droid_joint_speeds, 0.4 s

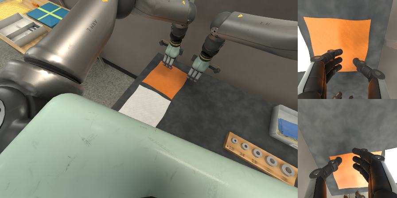R joints 99 9 -116 70 -70 17 -13, 614 -62 112, -1 0 -100, -96 26 1, 26, tips 0 -23 145, 23 21 147, 0 21 147, -23 21 147. L joints 102 6 -127 62 -63 26 -47, 655 104 113, 1 0 -100, 96 -27 0, 26, tips 0 23 145, 23 -21 147, 0 -21 147, -23 -21 147. Torso joints 801. Base. Camera 115 28 656, 41 17 -90, 39 -92 0

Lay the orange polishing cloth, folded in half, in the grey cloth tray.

[0.00, 0.01, 0.00, 0.00, 0.00, 0.00, -0.01, 0.79, 0.000, 0.000, 0.000, 0.000, 0.000, 0.000, 0.000, 0.000, 0.000, 0.000, 0.000, 0.000, 0.00, -0.01, 0.00, -0.02, 0.00, 0.01, 0.00, 0.79, 0.000, 0.000, 0.000, 0.000, 0.000, 0.000, 0.000, 0.000, 0.000, 0.000, 0.000, 0.000, 0.000, -0.014, 0.141, 0.119]
